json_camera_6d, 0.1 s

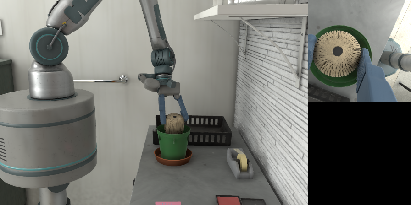R 42 71 1181, 3 99 -14, -100 2 -9, 70. Camera 518, 0 -97 -24
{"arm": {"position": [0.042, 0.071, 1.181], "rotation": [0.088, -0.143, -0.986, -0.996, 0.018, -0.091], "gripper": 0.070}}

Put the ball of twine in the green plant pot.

{"arm": {"position": [0.042, 0.087, 1.185], "rotation": [0.088, -0.142, -0.986, -0.996, 0.023, -0.092], "gripper": 0.060}}
